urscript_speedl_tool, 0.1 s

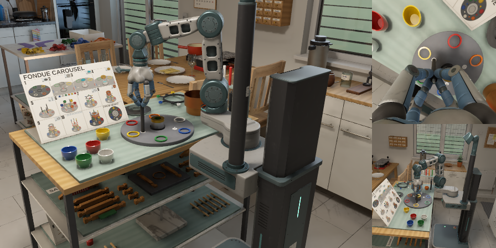R -181 507 1445, 0 100 0, 83 0 56, 10, tips 0 -14 156, 14 0 157, 0 14 157, -15 0 156. Base. Camera 673, 0 39 92, 100 -1 0

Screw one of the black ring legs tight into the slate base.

speedl(in_tool([-0.002, 0.003, 0.005, 0.03, 0.03, 1.61]), a=5)
rq_move(243)
set_thumb([0.000, -0.056, 0.025])
set_index([0.086, 0.000, 0.040])
set_middle([0.000, 0.081, 0.040])
set_ring([-0.081, 0.000, 0.040])
set_base([0.000, 0.000, 0.00])
